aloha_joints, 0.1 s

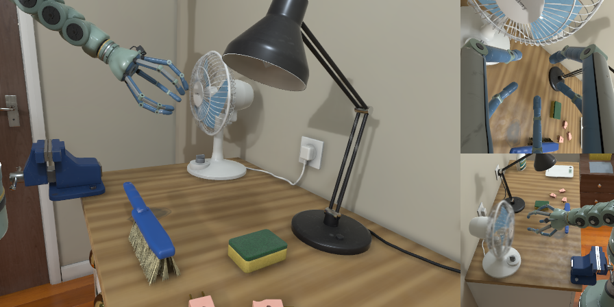R joints -33 12 -37 34 -64 1 -98, 543 62 254, 75 -38 -54, -42 -90 5, 77, tips 0 -50 191, 40 -13 190, 25 34 190, -25 34 190, -40 -13 190. Torso joints 335. Camera 251 -698 320, 52 82 -26, 85 -52 6
[-0.581, 0.217, -0.639, 0.600, -1.123, 0.017, -1.709, 0.42, 0.000, -0.050, 0.191, 0.040, -0.013, 0.190, 0.025, 0.034, 0.190, -0.025, 0.034, 0.190, -0.040, -0.013, 0.190, 0.335]

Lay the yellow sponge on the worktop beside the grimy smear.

[-0.572, 0.216, -0.553, 0.607, -1.652, 0.055, -1.305, 0.46, 0.000, -0.049, 0.192, 0.047, -0.015, 0.191, 0.029, 0.040, 0.191, -0.029, 0.040, 0.191, -0.047, -0.015, 0.191, 0.341]
